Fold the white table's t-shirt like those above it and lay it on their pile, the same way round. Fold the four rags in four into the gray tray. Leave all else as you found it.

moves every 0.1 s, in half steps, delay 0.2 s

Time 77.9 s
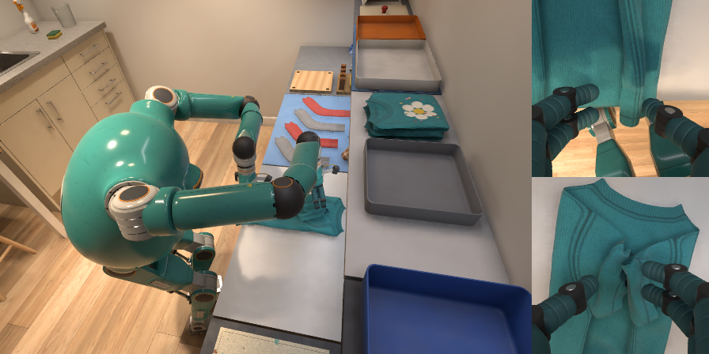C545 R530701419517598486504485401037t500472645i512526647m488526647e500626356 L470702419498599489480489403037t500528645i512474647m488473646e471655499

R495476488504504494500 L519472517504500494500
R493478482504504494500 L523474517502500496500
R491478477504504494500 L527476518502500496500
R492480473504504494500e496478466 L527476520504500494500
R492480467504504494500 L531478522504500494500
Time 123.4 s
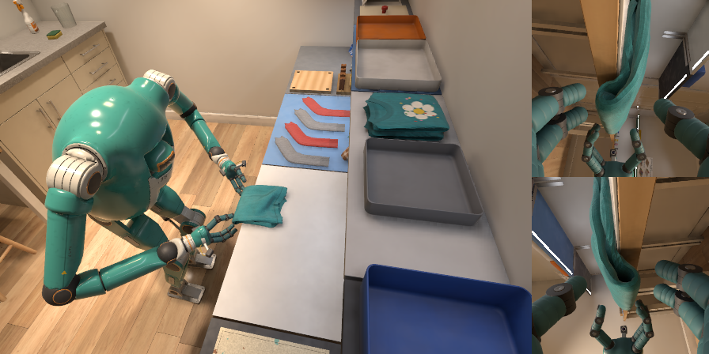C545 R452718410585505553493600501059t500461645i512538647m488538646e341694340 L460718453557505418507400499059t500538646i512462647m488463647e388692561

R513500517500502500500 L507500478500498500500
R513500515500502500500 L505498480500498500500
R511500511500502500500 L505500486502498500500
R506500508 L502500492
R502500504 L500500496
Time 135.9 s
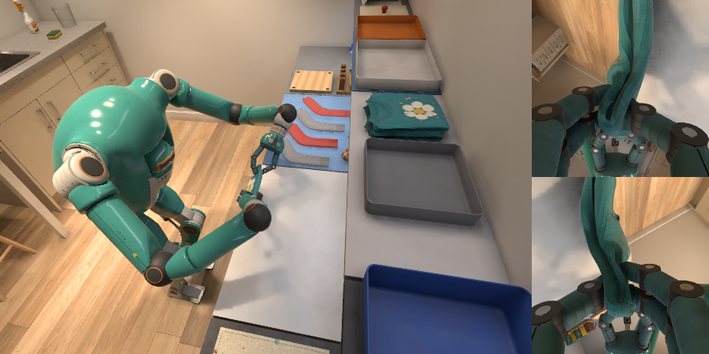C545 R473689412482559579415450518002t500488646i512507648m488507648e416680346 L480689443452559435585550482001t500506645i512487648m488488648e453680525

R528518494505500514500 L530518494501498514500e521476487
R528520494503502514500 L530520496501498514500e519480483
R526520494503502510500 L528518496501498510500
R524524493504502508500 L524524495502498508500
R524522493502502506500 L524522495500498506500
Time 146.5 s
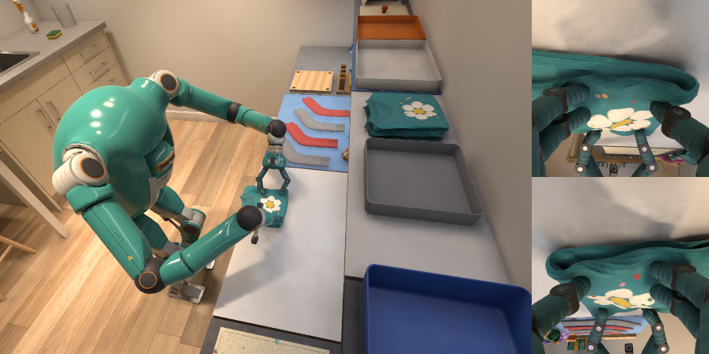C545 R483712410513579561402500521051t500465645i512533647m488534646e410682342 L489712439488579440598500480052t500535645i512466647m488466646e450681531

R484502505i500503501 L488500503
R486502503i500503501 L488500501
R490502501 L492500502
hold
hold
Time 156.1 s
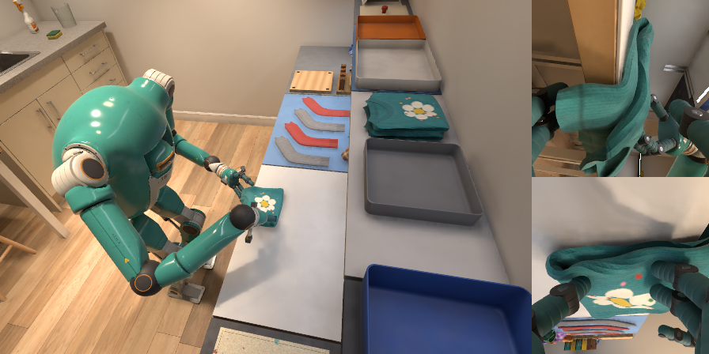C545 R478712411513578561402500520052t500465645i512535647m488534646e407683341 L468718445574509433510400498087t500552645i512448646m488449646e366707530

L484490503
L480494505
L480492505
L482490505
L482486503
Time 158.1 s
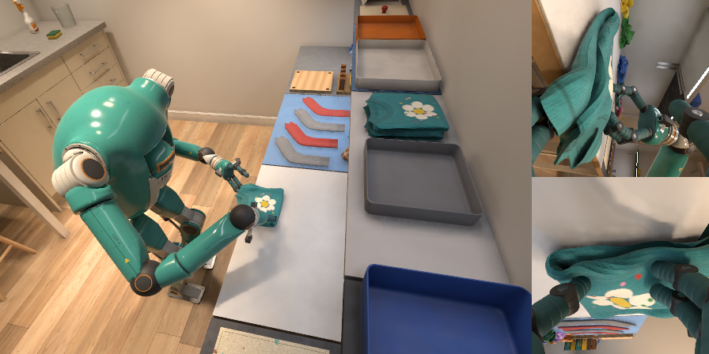C545 R478712411513578561402500521052t500465645i512534646m488534646e407684341 L464707446574509433510401498087t500552645i512448646m488449646e357706524

hold
hold
hold
hold
hold
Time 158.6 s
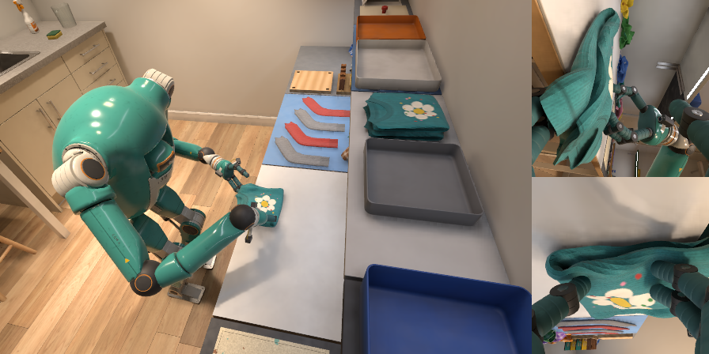C545 R478711411513578561402500520052t500465645i512534647m488534646e407684341 L464707446574509433510401498087t500552645i512448646m488449646e357706524

hold
Ri500502500
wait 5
L500502500t500497500i500504500m500504500
L500504500t500496500i500505500m500506500
L500506500t500496500i500505500
L498506500t500497500i500505500m500506500
L498508500t500498500i500505500m500506500
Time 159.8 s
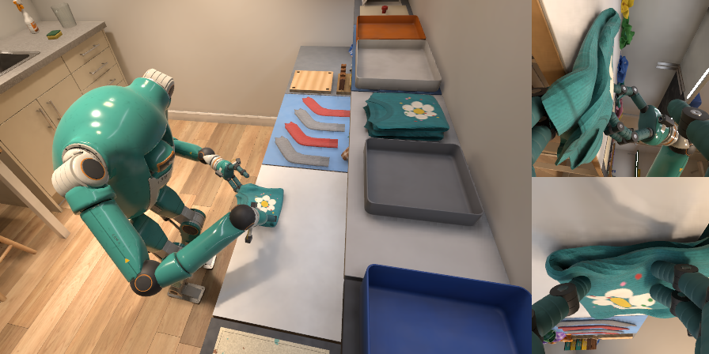C545 R478712411513578561402500521052t500465645i512534647m488534646e407684341 L464708446574509434510401498082t500550645i512451646m488452646e357706524

L500508500t500498500i500505500m500506500
L500506500t500497500i500505500m500505500
L500506500t500496500i500505500m500505500
L500506500t500496500i500505500m500505500
L500506500t500495500i500505500m500505500
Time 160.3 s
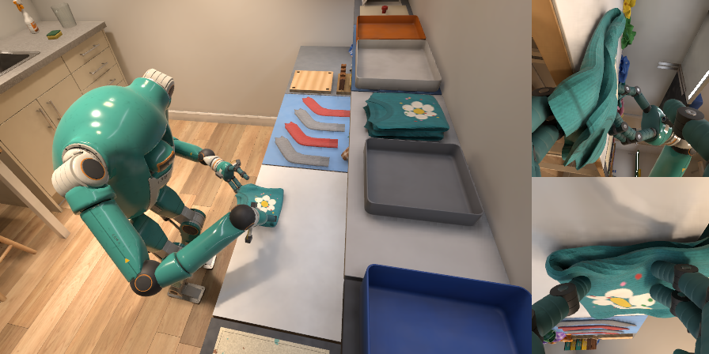C545 R478712411513578561402500521052t500465645i512534647m488534646e407684341 L464709446574509433510401498071t500547645i512457646m488460646e358706525

L500506500t500495500i500505500m500505500
L500506500t500495500i500505500m500505500
L500506500t500495500i500505500m500505500
L498506500t500495500i500505500m500505500
L498506500t500495500i500505500m500505500
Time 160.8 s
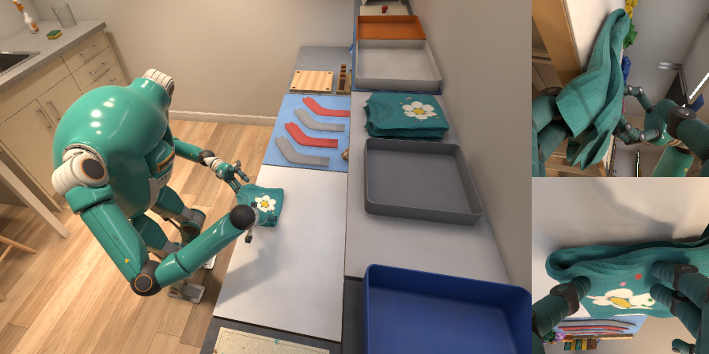C545 R478712411513578561402500521052t500465645i512534647m488534646e407684341 L464711446574509433510401498057t500540645i512464646m488466646e358706526

L500506500t500495500i500505500m500505500
L500506500t500495500i500505500m500504500
L500506500t500495500i500505500m500504500
L500506500t500495500i500505500m500504500
L500506500t500495500i500505500m500504500
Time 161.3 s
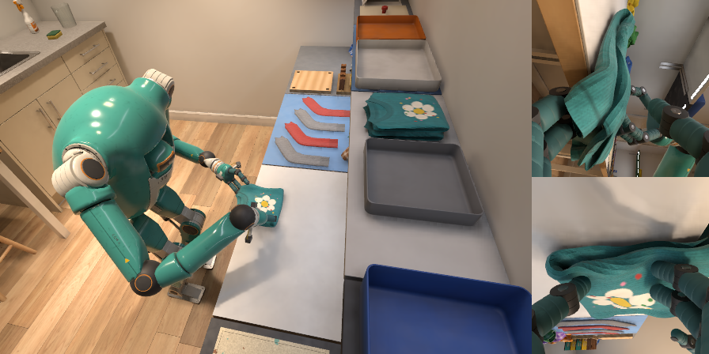C545 R478712411513578561402500521052t500465645i512534647m488534646e407684341 L464712446574509433510401498043t500532645i512471647m488473646e359705527

L500506500t500495500i500505500m500504500
L500506500t500495500i500505500m500504500
L500506500t500495500i500505500m500504500
L500506500t500495500i500505500m500504500
L500506500t500495500i500505500m500504500
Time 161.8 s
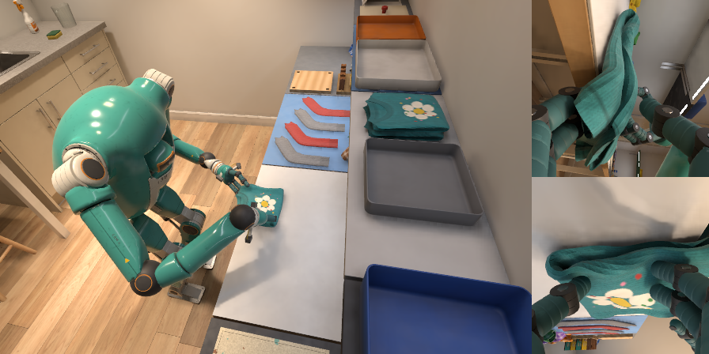C545 R478712411513578561402500521052t500465645i512534647m488534646e407684341 L463714446574509433510401498029t500525645i512478647m488479646e360705528

L500506500t500495500i500505500m500504500
L500506500t500495500i500505500m500504500
L498506500t500495500i500505500m500504500
L498506500t500495500i500505500m500504500
L500506500t500495500i500505500m500505500
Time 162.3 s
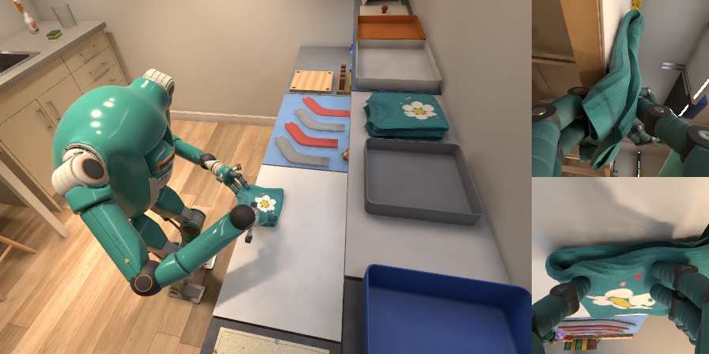C545 R478712411513578561402500521052t500465645i512534647m488534646e407684341 L463716446574509433510401498016t500517645i512485647m488484646e360705529

Lt500495500i500506500m500505500
Lt500495500i500506500m500505500
L500500500t500494500i500507499m500505500
Lt500498499i500508498m500506499
Li500506498m500507499
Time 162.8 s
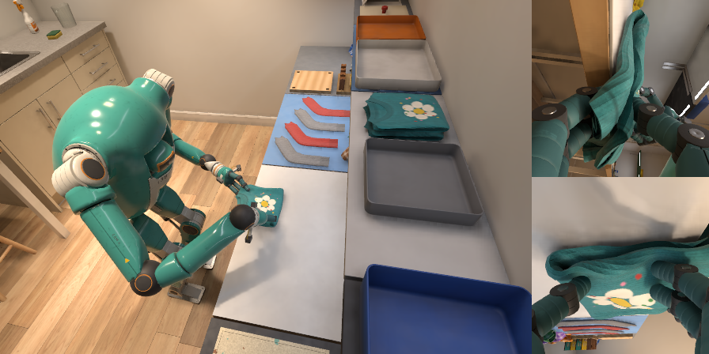C545 R478712411513578561402500520052t500465645i512534647m488534646e407684341 L463717446574509433510401498005t500512647i512490648m488489647e361705530

Li500504498m500508499
Lm500507499
Li500504498m500503498
Lt500487495i500511496m500509496
Lt500482492i500515494m500513494
Lm500513494
R500500500t500495500i500506500m500504500 Li500515493
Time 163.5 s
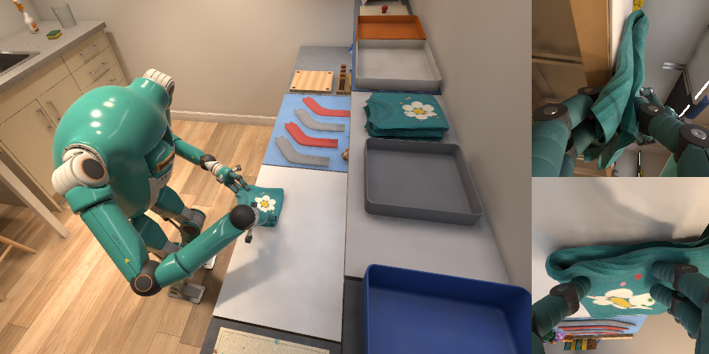C545 R478712411513578561402500521052t500465645i512534647m488534646e407684341 L463717446574509433510401498004t500513646i512492648m488494648e361705530

R498494498498500498500t500487500i500516500m500513500 Lt500482491m500513493
R498486496498500494500t500483500i500523499m500517500 Lt500481491i500516493m500514493
R498472494499500490500i500522499
R496462494497500486500t500493500m500507500 Lt500483492i500514493m500512494
R494464492497500484500i500499500
R493470490497500482500i500494500 Li500515493m500513494
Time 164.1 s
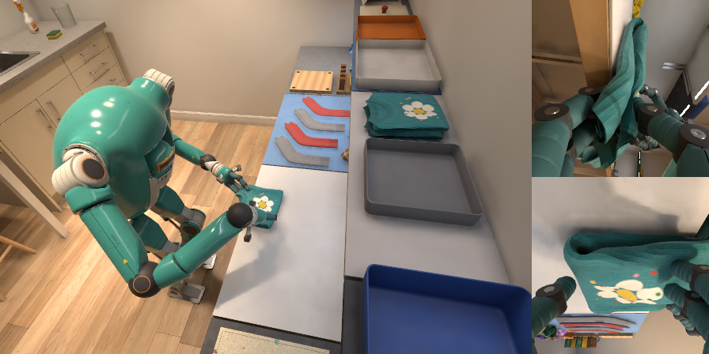C545 R478708410516579560402504521085t500450645i512555646m488549647e406683339 L463717446574509433510401498003t500513646i512492648m488494647e361705530

R491478487497498478500i500493501 Lt500482492
R485486487496498474500 Li500516493m500514493
R479492487497498474500 Lt500481491
R475494487497498474500i500499500 Lm500515493
R471496486497498474500 Lt500480490i500517492
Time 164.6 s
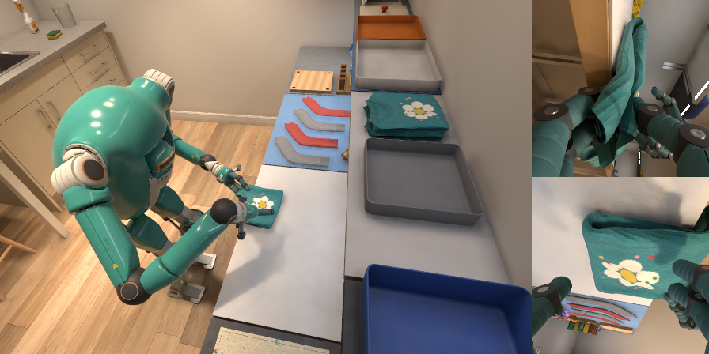C545 R476701407531576557405524520087t500447645i512553647m488551647e400682334 L463717446574509433510401498003t500513646i512492648m488494647e361705530

R465496488498498472500 Lm500516493
R463496488498498472500 Lt500479489i500518491m500516492
R463496488497498474500 Lt500478489m500517492
R463498488497498474500 Li500519491
R463500488497498474500 Lt500477488m500517491
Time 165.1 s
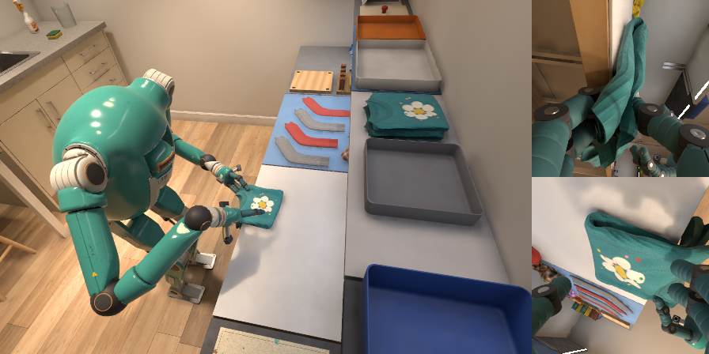C545 R468699404548567556414547517087t500447645i512552647m488551647e383685329 L463717446574509433510401498003t500513646i512492648m488494647e361705530

R465500490497498474500 Li500520490m500518491
R469500490496498472500 Lt500476488
R470504492496500474500 Lt500476487m500519490
R470510492496500474500 Lt500475487i500521490
R470518492496500474500 Lt500475486i500521489
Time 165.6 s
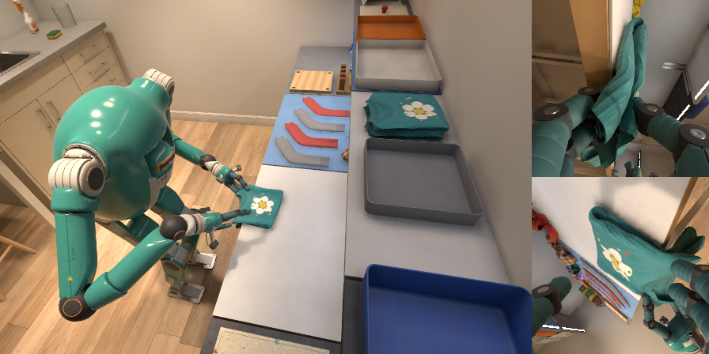C545 R459699401563555555428568514087t500447645i512552647m488551647e363686327 L463717446574509433510401498003t500513646i512492648m488494647e361705530

R470524492494502474500 Lt500474486i500522489m500520490
R470532492494502474500
R472538494494502474500 Lt500473485i500523488m500521489
R476540495494502474500
R480542495494500474500 Lt500472484m500522488
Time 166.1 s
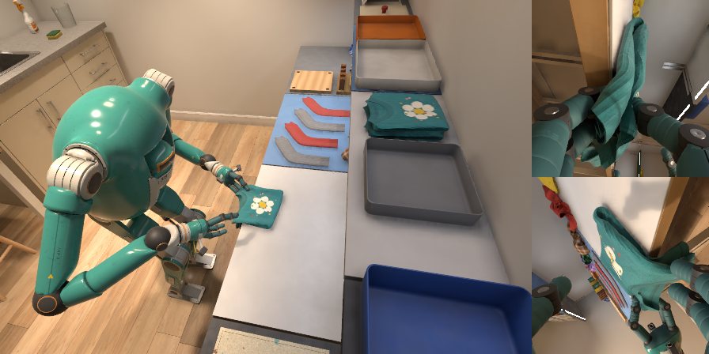C545 R451703398576540552447584511087t500447645i512552647m488551647e342687331 L463717446574509433510401498003t500513646i512492648m488494647e361705530

R484540497494502474500 Li500524487
R490538499493504476500e472512528 Lt500471483
R498536504493506476500e478524541 Li500525487m500523488
R502536506493510476500 Lt500470482m500523487
R504534508493510480500 Li500526486m500524487
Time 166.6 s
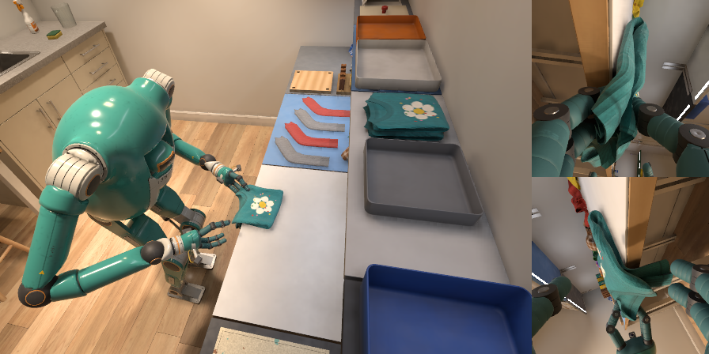C545 R447714397585524548469595506087t500447645i512552647m488551647e330687337 L463717446574509433510401498003t500513646i512492647m488494647e361705530

R505528512493508484500 Lt500469482
R507520510495508486500
R506514506499506490500 Lm500524486
R504508504
hold
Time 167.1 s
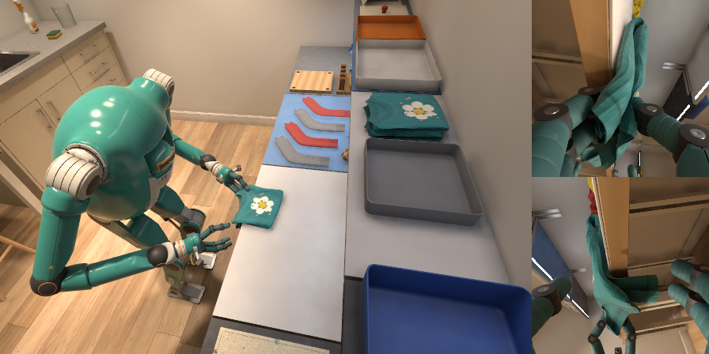C545 R448721399592509539489599502087t500447645i512552647m488551647e328695349 L463717446574509433510401498002t500512646i512492647m488494647e361705530

hold
hold
hold
R504500500498502500500t500493500i500507500m500507500
R508500500
R512500503500504500500t500495500
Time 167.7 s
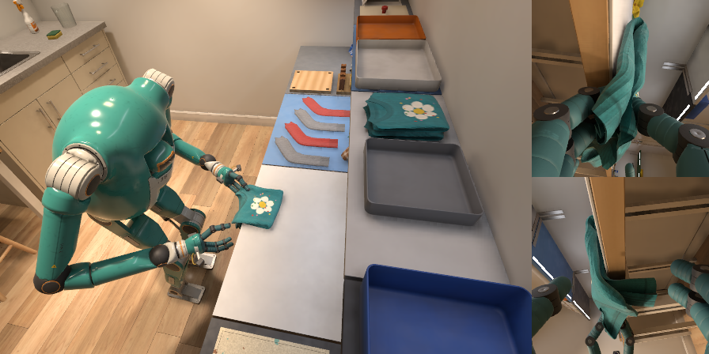C545 R448722400592509538490599502087t500447645i512552647m488551647e329695349 L463717446574509433510401498002t500512646i512492647m488494647e361705530

R516502505500504500500i500502500
R520502507500506500500
R522502507500508500500
R519502511
R519502513498504500500
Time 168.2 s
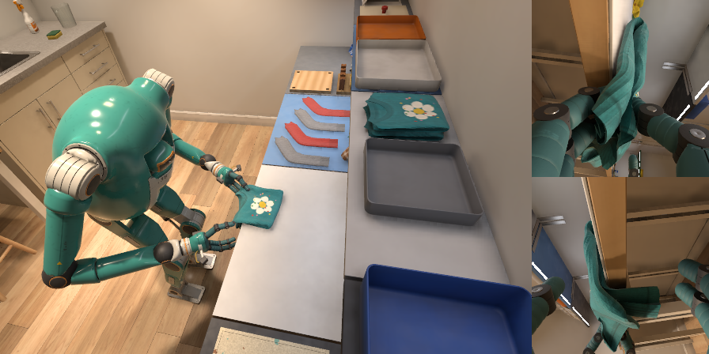C545 R453722401594509534490599502099t500441646i512558647m488558647e329698355 L463717446574509433510401498002t500512646i512492647m488494647e361705530

R521502513
R519502515
R515504515
R513502517
R511500521
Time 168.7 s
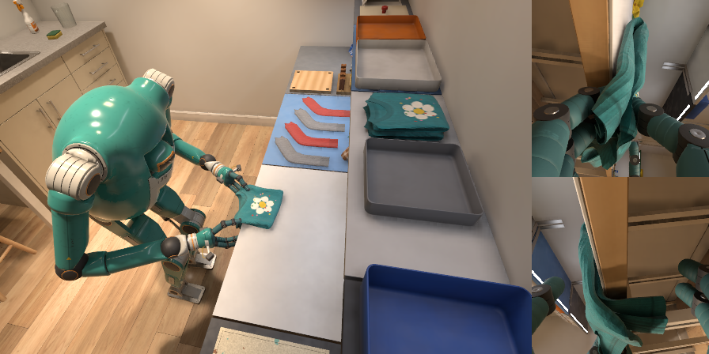C545 R458723405595509531490599502099t500441646i512558647m488558647e332703363 L463717446574509433510401498002t500512646i512492647m488494647e361705530

R509500525
R508500527
R506500526
R505500522
R503498516
